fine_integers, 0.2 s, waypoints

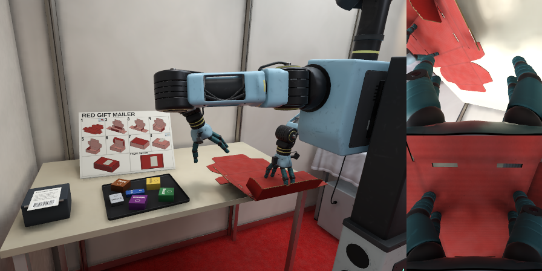R 337 -46 794, 0 0 -100, -100 1 0, 112, tips 19 -66 131, 19 66 131, -19 67 131, -19 -66 131. L 422 259 936, 2 -45 -89, 47 79 -39, 112, tips 18 66 131, 19 -68 131, -19 -66 131, -19 66 131. Base. Camera -376 666 1273, 87 -40 -28, -41 -91 4
33657,-4647,79431,-22110,22242,-2,11170,1860,-6591,13098,1857,6650,13094,-1857,6665,13126,-1857,-6600,13110,42232,25881,93558,7000,28452,-6710,11170,1829,6583,13133,1857,-6780,13080,-1857,-6627,13071,-1857,6584,13128,0,0,0

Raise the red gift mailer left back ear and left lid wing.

33420,-4708,78842,-21655,21782,-978,10125,1770,-6242,13229,1857,6442,13196,-1857,6561,13095,-1857,-6097,13327,48554,26697,92421,11459,24439,-7773,11170,1832,6580,13136,1857,-6683,13098,-1857,-6647,13049,-1857,6562,13074,-5,13,2
